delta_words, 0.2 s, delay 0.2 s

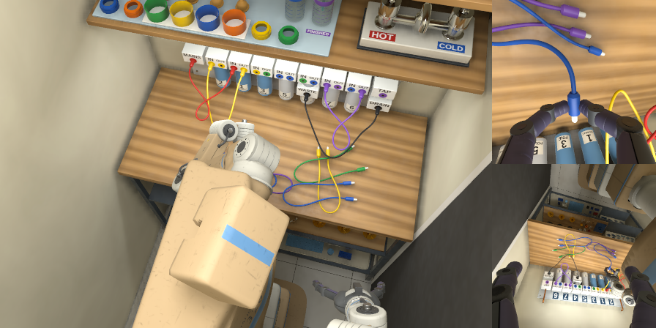R 174 1085 202, 2 87 48, -100 0 4, 126, tips 0 -74 146, 0 74 147. L -105 1484 814, -10 90 42, -96 -20 20, 9, tips 0 13 145, 0 -12 146. Base. Camera 1622, -5 90 43, 100 6 0

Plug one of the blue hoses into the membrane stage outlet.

R right 1 away 1t500500500 L right 67 up 30 away 24 tipaway 7 cw 1 tipright 1 close 9t500476487i500534479 B500500500
